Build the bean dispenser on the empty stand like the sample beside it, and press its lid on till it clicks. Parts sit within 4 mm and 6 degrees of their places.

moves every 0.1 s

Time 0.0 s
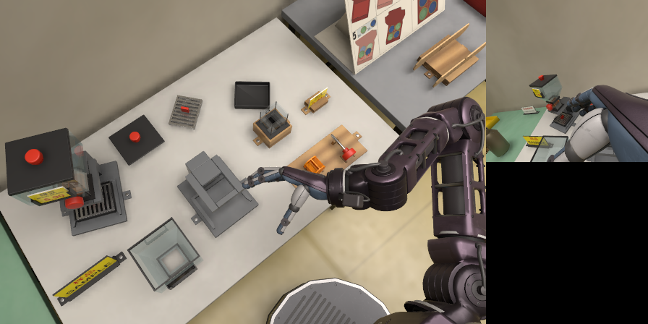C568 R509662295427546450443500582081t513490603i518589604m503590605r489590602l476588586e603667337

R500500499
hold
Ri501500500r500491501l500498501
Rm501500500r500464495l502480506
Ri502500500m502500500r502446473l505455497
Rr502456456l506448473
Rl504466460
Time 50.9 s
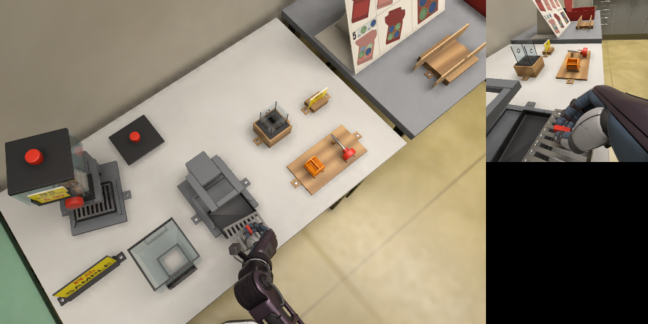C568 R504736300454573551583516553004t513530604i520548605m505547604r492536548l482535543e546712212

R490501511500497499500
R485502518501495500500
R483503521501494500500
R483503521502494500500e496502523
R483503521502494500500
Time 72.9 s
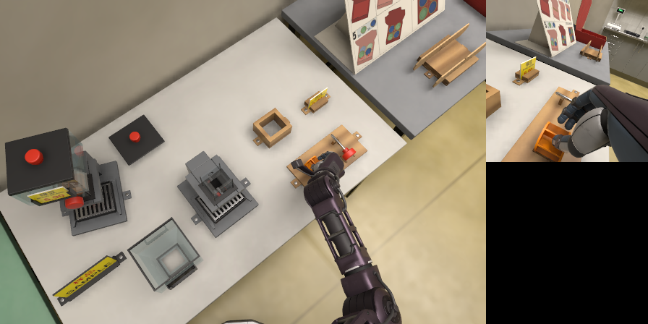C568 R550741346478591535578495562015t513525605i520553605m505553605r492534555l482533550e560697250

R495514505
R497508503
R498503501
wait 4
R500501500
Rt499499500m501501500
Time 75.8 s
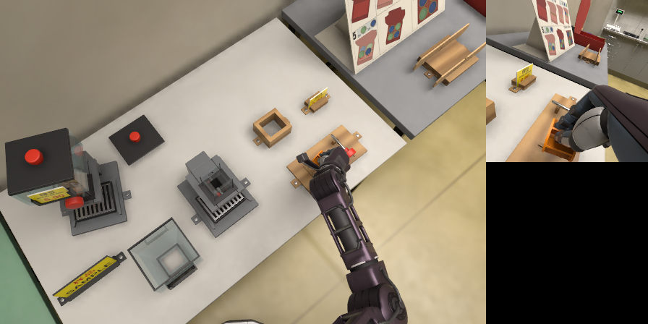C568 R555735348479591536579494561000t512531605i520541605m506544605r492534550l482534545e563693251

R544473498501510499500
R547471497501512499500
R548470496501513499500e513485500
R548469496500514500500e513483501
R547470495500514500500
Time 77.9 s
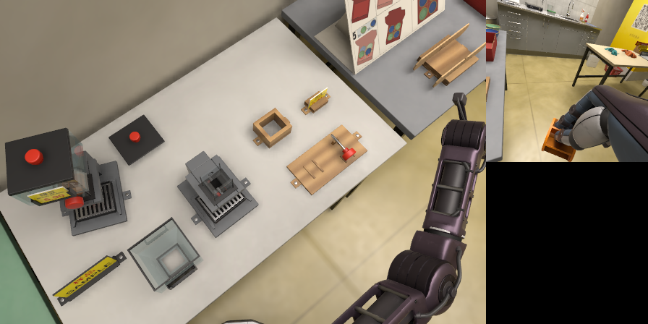C568 R625692342505591540600499492000t512532605i520542606m506544605r492535549l482534545e573666263

hold
hold
hold
B500500501
B499504506
B498511517
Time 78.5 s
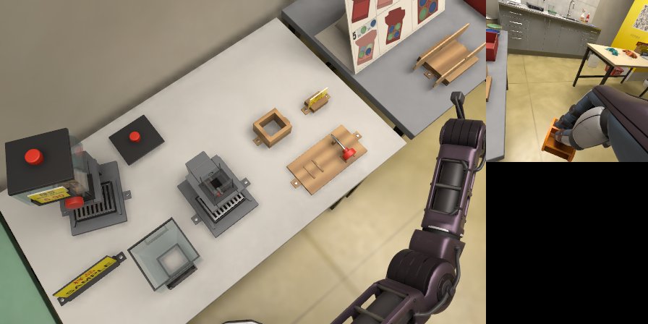C568 R623693343504592540600499493000t512532605i520543606m506544605r492535549l482534545e573666263

B497519531
R496497497501500500500 B496527544
R496497498 B494534556
B492540564
B491544572
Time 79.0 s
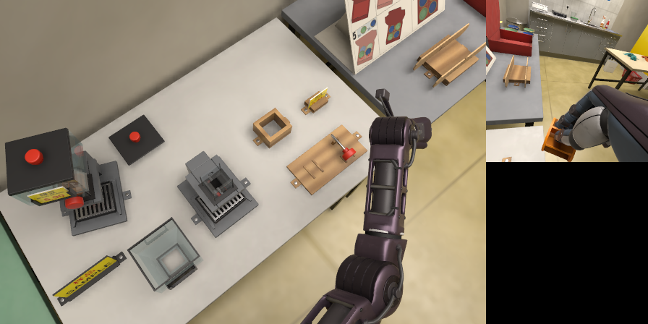C568 R583692348497591541599499511000t512532605i520543606m506544605r492535549l482534545e551666261

B490548578
B490550581
B490550582
B490548580
B490546577
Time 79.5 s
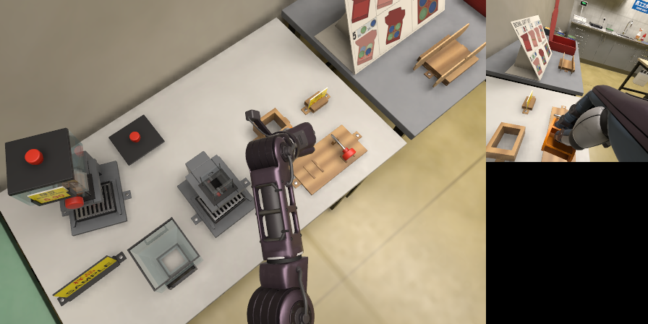C568 R521692342485591538592499539000t512532605i520543606m506544605r492535549l482534545e515666250

B491543570
B492539563
B494533553
B496526541
B497518530
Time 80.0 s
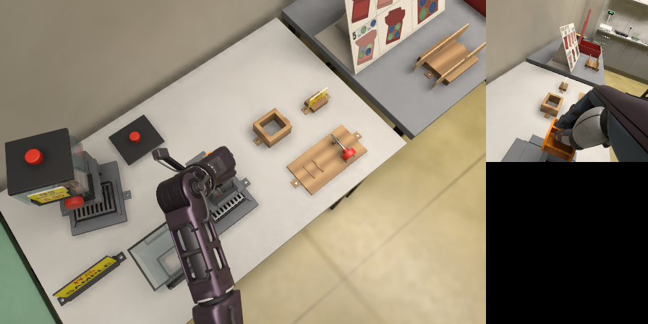C568 R483692329478591535584499555000t512532605i520543606m506544605r492535549l482534545e491666236

B498510516
hold
hold
hold
hold
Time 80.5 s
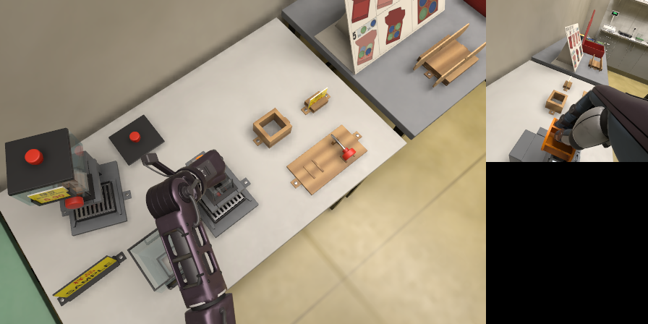C568 R478692327477591534582499557000t513532605i520543606m506544605r492535549l482534545e488666233

hold
R505502496
R511507496
R516510495
R515508494500501500500
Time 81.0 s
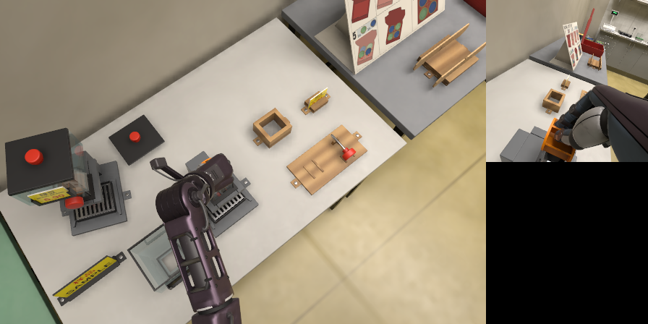C568 R481695326477591534582499557000t513532605i520543606m506544605r492535549l482534545e490668232

R509505495t501508497i500498499m499497499
hold
hold
hold
R500503499499500502500
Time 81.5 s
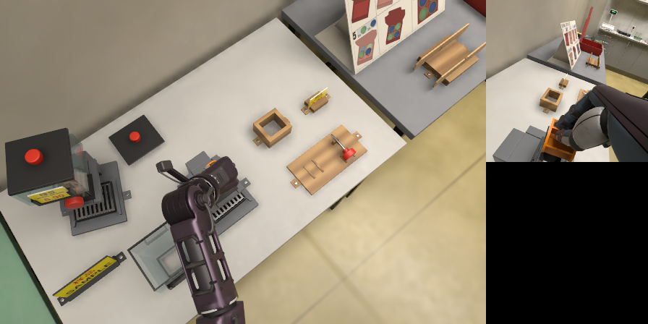C568 R484696325478591534583499556000t512532605i520542606m505545606r492535549l482534545e492669231

R500507500498500504500
R500511500
R499512500
R499513499
R499513498500500500500
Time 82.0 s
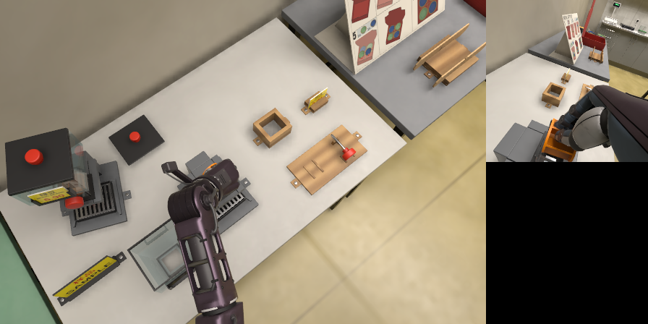C568 R484702326474591533583503556000t512532605i520542606m505545606r492535549l482534545e491670231

R499513498
R500513498
R500513498
R499513498
R499514498
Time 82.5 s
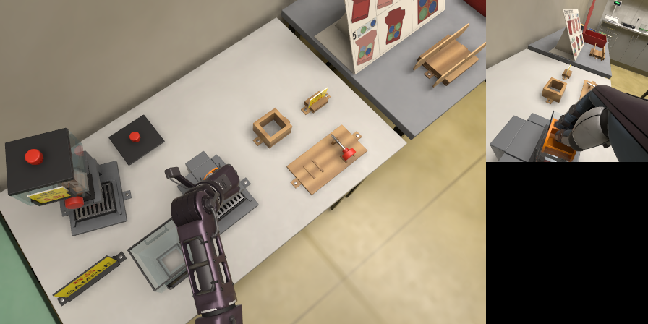C568 R484709325474591532583503556000t512532605i520542606m505545606r492535549l482534545e490673230

R499512499
R499508499
hold
hold
hold
Rt501504499m500498499
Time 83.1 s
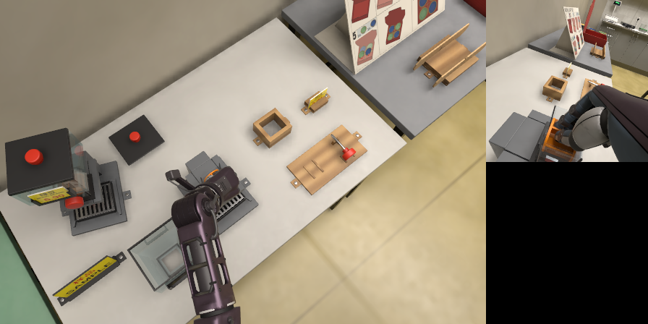C568 R484711325474591533583503556000t512532605i520542606m505544606r492535549l482534545e489674230

Rt500501500i500501500m500501500
Rt500498500i500502501m500503500
Rt500496499i501506501m500505500
Rt500493499i500513500m500509500r500500501l500500501
Rt501493499i500515500m500510500r500499504l500499503
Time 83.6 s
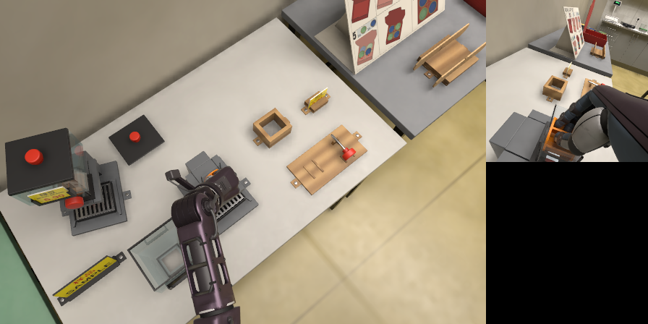C568 R484711325474591533583503556004t513530604i520548607m505545603r492535550l482534546e489674230

Ri500507499m500512501
Rt500491501i500502499m500513502r500499504l500499503
R501495498t499489502m500513503
R502484497t499488502m500514504
R507475495499499501500t499498501i500498500m500505503r500500501l501500501
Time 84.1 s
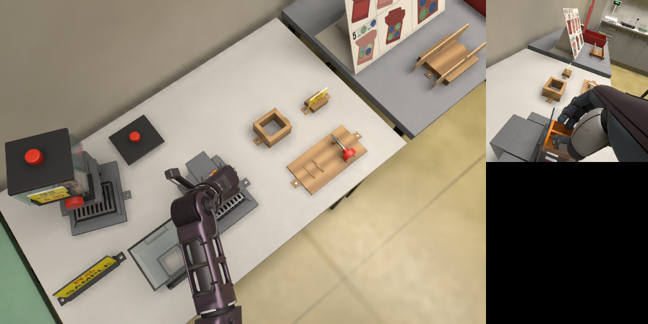C568 R484708325474591532583503556019t513523604i520553605m505556605r492534555l482533549e490673230

R514470492499496503500t500514497i499493498m500494499r500500499l501500499e519492496
R522473490500494506500t503532488i498486495m499482493r500500498l501501498
R529480491501492508500t500500501i500502501m500499500r500500501l500500501
R535491492501490511500i501506502
R540500491502488513500t499487504l500500502
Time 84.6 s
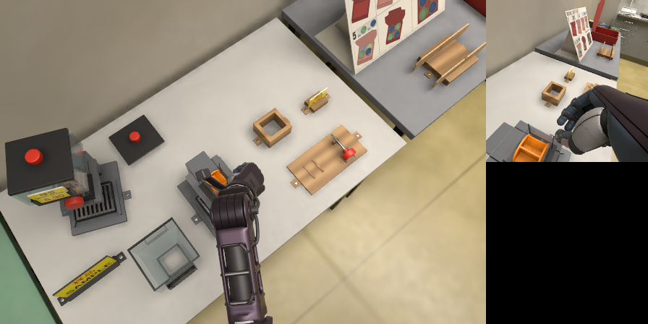C568 R497698321459587528574513566008t513530604i520551605m505551605r492534555l482533550e500672226

R542507488503489513500
R539509486505490513500
R527508488504493509500
R513504492502496505500
R502501497
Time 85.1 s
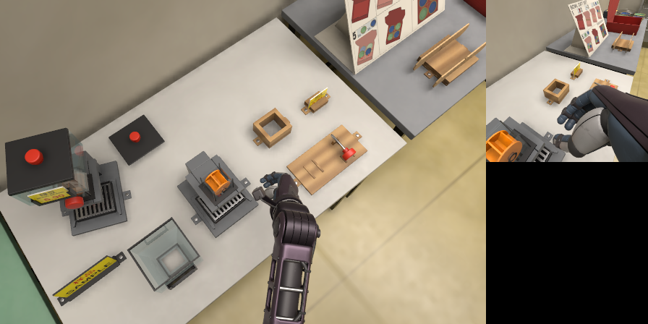C568 R510701317442577526562521576013t513527604i520552605m505552605r492534556l482533550e507673221

hold
hold
hold
B496496498
B489489496
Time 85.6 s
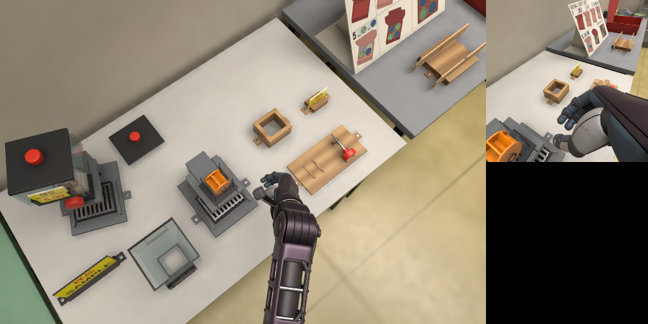C568 R511701317443578526562521575013t513527604i520552605m505552605r492534556l482533550e508673221

B481481493
B473473490
B466466487
R501500499 B460461485
B455456483
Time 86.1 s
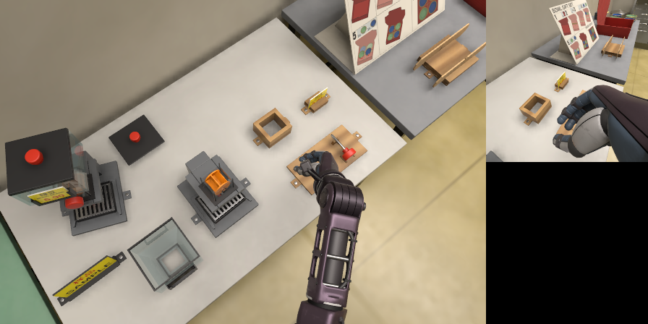C568 R537702331444578529565521573013t513527604i520552605m505552605r492534556l482533550e526673234

B452453481
B450451480
B449450480
B450451481
B452453482
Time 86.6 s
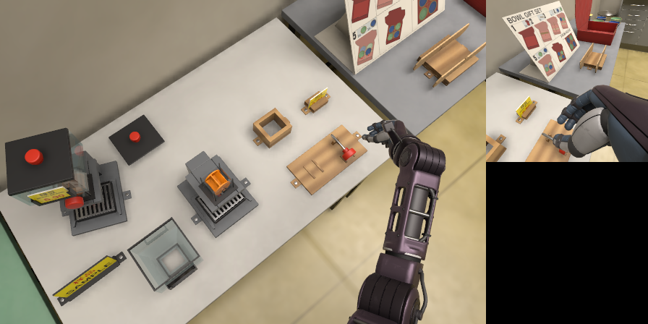C568 R574702349445577532570521568013t513527604i520552605m505552605r492534556l482533550e561673254

B456457484
B460460485
B466467487
B473474489
B481481492
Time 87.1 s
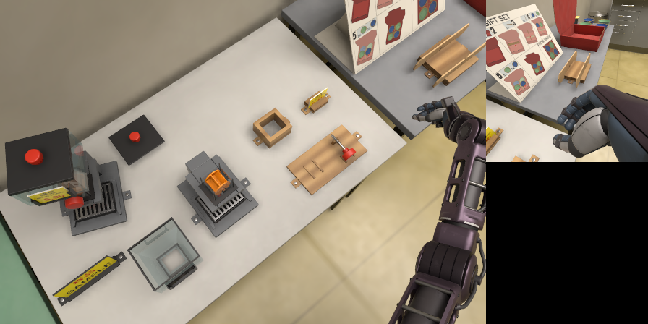C568 R608702363447577535573521565013t513527604i520552605m505552605r492534556l482533550e588674267

B489488496
hold
hold
hold
hold
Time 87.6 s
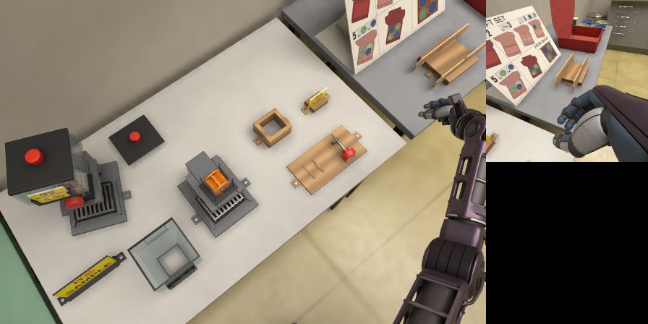C568 R610701363448577535574521564013t513527604i520552605m505552605r492534556l482533550e592674270

hold
hold
hold
hold
hold
hold
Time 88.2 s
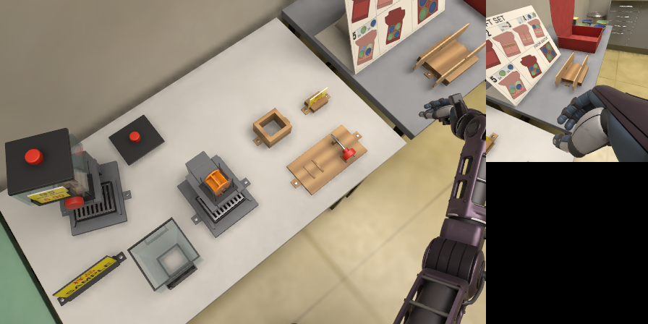C568 R610702364447577535574521564013t513527604i520552605m505552605r492534556l482533550e592673270

R497510497502498503500t500496500i500504500m500504500
R494521495505496506500t500484500i500516500m500516500
R490535490508495508500t500479500i500521500m500521500
R486541486510495509500
R482547482512496508500m500508500
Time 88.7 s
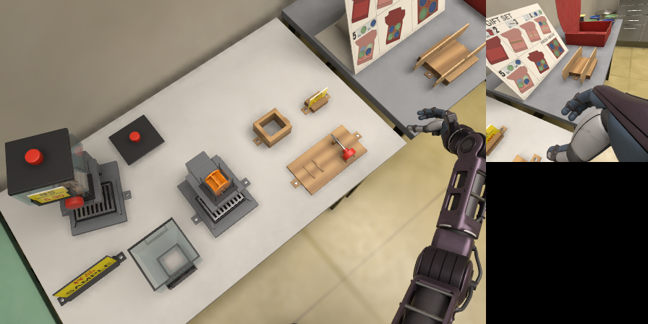C568 R607713361438569538568521570050t512509605i520571605m505571605r492534556l482533550e589682266

R479547480513498506500
R475547478513501504500
R470545477513504502500
R466542478513508500500
R464537479512511498500
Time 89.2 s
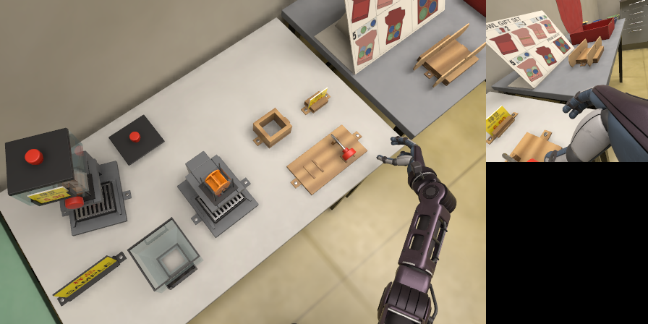C568 R595735352437555554569509572056t512505604i520573605m505573605r492534556l482533550e576704251

R465529482510512498500
R469520486508510498500
R480511492505506499500
hold
R498500500500501500500
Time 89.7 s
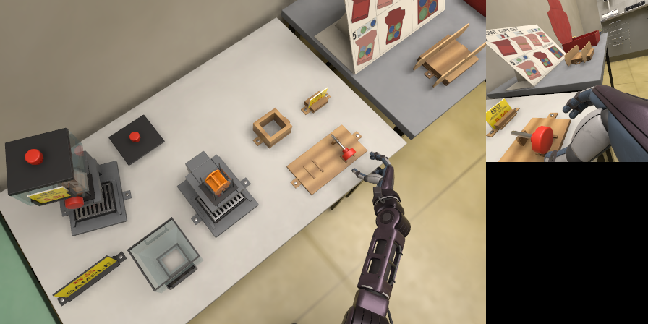C568 R584744347446550568578500562056t512505604i520573605m505573605r492534556l482533550e561714242

R500499500
hold
hold
hold
R493504506
R487509514500500499500
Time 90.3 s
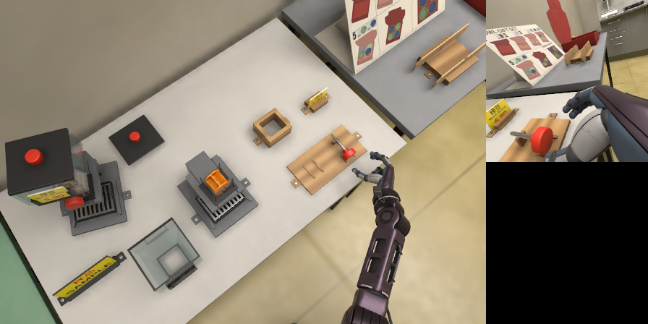C568 R583745348447550568579500562056t512505604i520573605m505573605r492534556l482533550e561714242

R483513519
R484513518
R487511514
R490508511
R494504506
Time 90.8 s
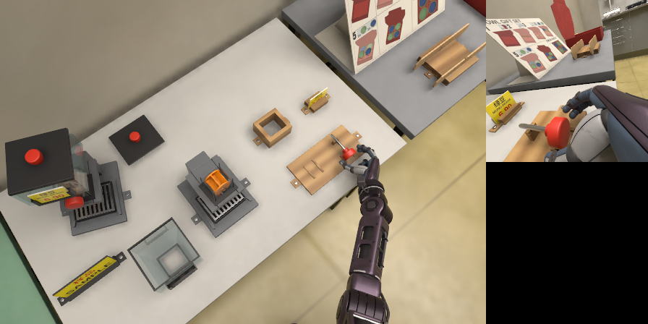C568 R577751356447551568579500562056t512505604i520573605m505573605r492534556l482533550e560711251

hold
hold
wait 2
Rt500507500i500494500m500494500
Rt500513500i500488500m500488500
Rt500513500i500488500m500488500
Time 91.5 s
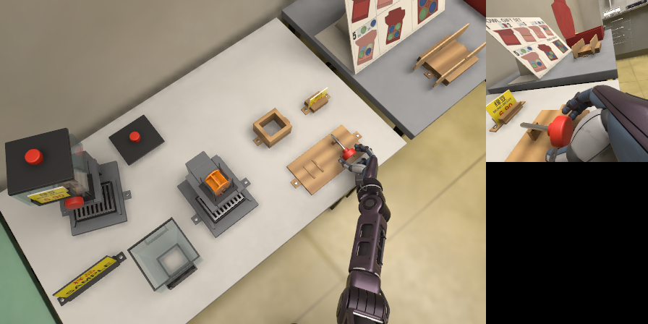C568 R576751356447551568579500562045t512510604i520568605m505568605r492534556l482533550e560711251

Rt500502500i500499500m500499500
Rt500505499i500499499m500499499r500500498l500500499
Rl500500498
Ri500497499m500497499r500500497
Rt501504500i500497500m500497500l500500498
Rr500500498l500500498
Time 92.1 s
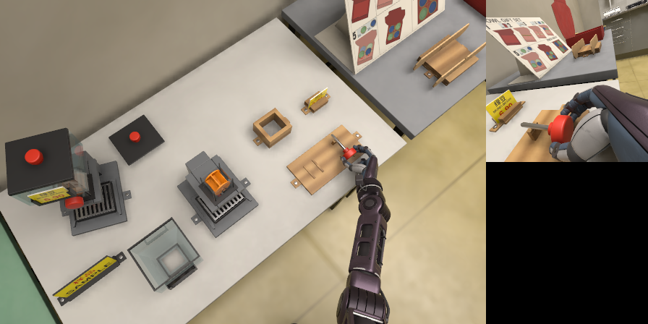C568 R576751356447551568579500562035t512516604i520564605m505564605r492534553l482533548e560711251

Rt501505500r500500498
Ri499497500m500497499r500500498l500501498
hold
R498493499
R498482499t500506499r499501499
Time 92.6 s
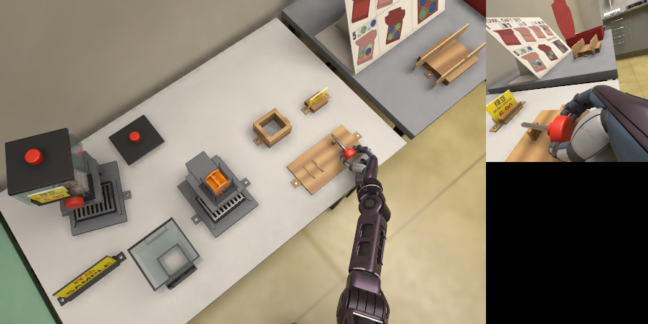C568 R576750356447551568579500562035t513516605i520563605m505563605r492534551l482534546e559711251

R495472497499500501500
R489467493499499502500
R478465490498500503500e467507493
R467462487498501503500e455507493
R458460486498504502500
